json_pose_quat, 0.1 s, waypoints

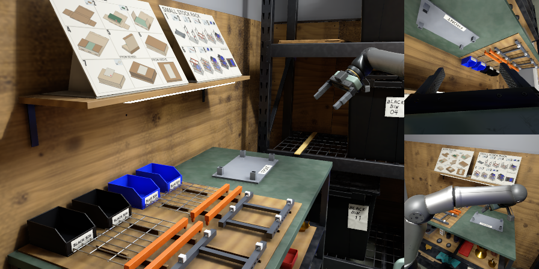R 408 -311 1145, 59 41 -70, -71 68 -19, 110. Base. Camera 210 1080 1319, 45 -86 -22, -89 -46 0
{"arm": {"position": [0.408, -0.311, 1.145], "rotation": [0.383, -0.392, 0.833, 0.067], "gripper": 0.110}, "base": [0.000, 0.000, 0.000]}

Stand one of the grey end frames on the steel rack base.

{"arm": {"position": [0.406, -0.311, 1.145], "rotation": [0.384, -0.392, 0.833, 0.066]}, "base": [0.030, 0.000, 0.000]}
